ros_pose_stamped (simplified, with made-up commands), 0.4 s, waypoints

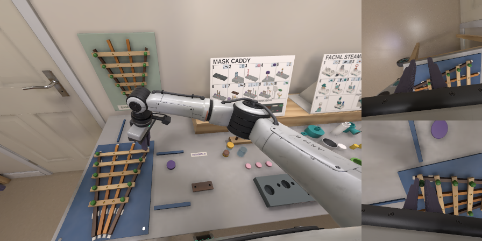R 474 107 79, 5 14 -99, -92 39 0, 14. L 290 460 196, 0 0 -100, 100 -9 0, 30. Base. Head -7 45. Camera 151 -10 544, 70 -9 -71, -13 -99 0
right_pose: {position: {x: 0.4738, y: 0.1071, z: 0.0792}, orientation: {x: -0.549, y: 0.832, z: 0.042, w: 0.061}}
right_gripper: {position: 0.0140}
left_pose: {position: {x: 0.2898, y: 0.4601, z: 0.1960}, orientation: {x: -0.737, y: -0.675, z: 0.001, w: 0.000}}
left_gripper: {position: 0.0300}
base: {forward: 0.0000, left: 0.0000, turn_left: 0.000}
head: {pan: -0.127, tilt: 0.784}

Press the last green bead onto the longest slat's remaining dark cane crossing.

right_pose: {position: {x: 0.4790, y: 0.1165, z: 0.0592}, orientation: {x: -0.550, y: 0.832, z: 0.041, w: 0.064}}
right_gripper: {position: 0.0000}
left_pose: {position: {x: 0.2890, y: 0.4600, z: 0.1959}, orientation: {x: -0.737, y: -0.675, z: 0.002, w: 0.000}}
base: {forward: 0.0005, left: 0.0001, turn_left: 0.001}
